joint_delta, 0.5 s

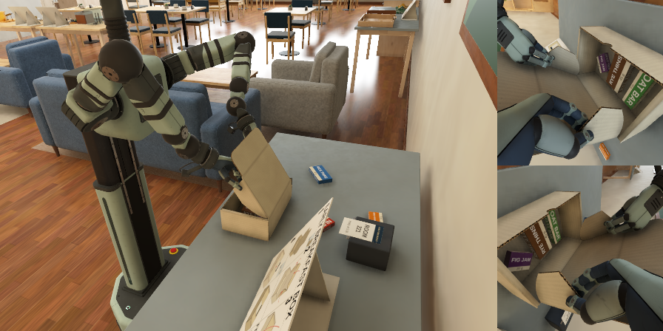R joints 131 16 17 129 -9 39 -103, 489 -108 174, 65 -24 -72, 27 96 -7, 0, tips 14 35 102, 20 45 103, 7 45 103, -8 35 46. L joints 111 41 52 128 22 38 -115, 490 101 171, 64 22 -73, -26 96 6, 0, tips 13 -35 102, 20 -46 103, 6 -46 102, -9 -36 47. Torso joints 798. Base. Camera 854 -871 761, -35 78 -52, 92 38 -4

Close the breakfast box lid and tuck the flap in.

R366539476526281663220500t504531480i497490495m497489493r500501501 L379536450538221638197500t503470481i497513493m498511494r500500500 B500500500
